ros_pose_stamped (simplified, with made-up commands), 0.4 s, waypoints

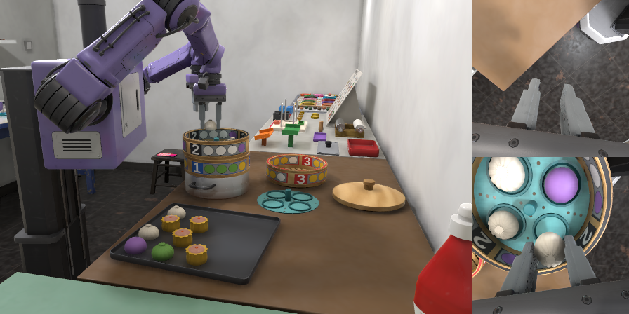R 327 152 1080, 0 0 -100, -100 -3 0, 37. L 277 418 1092, 0 0 -100, -92 -40 0, 29. Base. Camera 396 -1025 1303, 1 96 -27, 100 -1 0
right_pose: {position: {x: 0.3273, y: 0.1517, z: 1.0799}, orientation: {x: -0.716, y: 0.698, z: 0.002, w: 0.001}}
right_gripper: {position: 0.0371}
left_pose: {position: {x: 0.2771, y: 0.4179, z: 1.0918}, orientation: {x: 0.835, y: -0.550, z: 0.002, w: 0.000}}
left_gripper: {position: 0.0289}
base: {forward: 0.0000, left: 0.0000, turn_left: 0.000}

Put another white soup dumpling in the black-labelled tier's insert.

right_pose: {position: {x: 0.3273, y: 0.1524, z: 1.0373}, orientation: {x: -0.717, y: 0.698, z: 0.001, w: 0.001}}
right_gripper: {position: 0.0357}
left_pose: {position: {x: 0.2773, y: 0.4183, z: 1.0915}, orientation: {x: 0.835, y: -0.550, z: 0.002, w: 0.000}}
